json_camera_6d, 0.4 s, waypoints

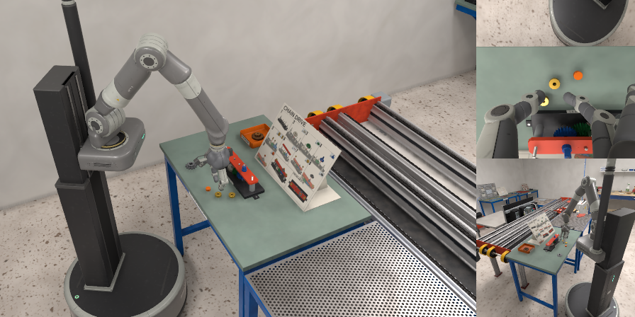R -83 97 1985, 0 80 60, -41 -55 73, 32, tips 0 -31 176, 30 124 158, 0 24 178, -30 123 159. Base. Camera 1352, 0 -80 -60
{"arm": {"position": [-0.083, 0.097, 1.985], "rotation": [-0.911, 0.248, -0.330, -0.413, -0.550, 0.726], "gripper": 0.032, "thumb": [0.000, -0.031, 0.176], "index": [0.030, 0.124, 0.158], "middle": [0.000, 0.024, 0.178], "ring": [-0.030, 0.123, 0.159]}, "base": [0.000, 0.000, 0.000]}

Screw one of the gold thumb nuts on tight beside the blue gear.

{"arm": {"position": [-0.085, 0.122, 2.000], "rotation": [-0.913, 0.246, -0.325, -0.408, -0.549, 0.730], "gripper": 0.035, "thumb": [0.000, -0.031, 0.175], "index": [0.030, 0.125, 0.157], "middle": [0.000, 0.028, 0.178], "ring": [-0.030, 0.126, 0.156]}, "base": [0.000, 0.000, 0.000]}
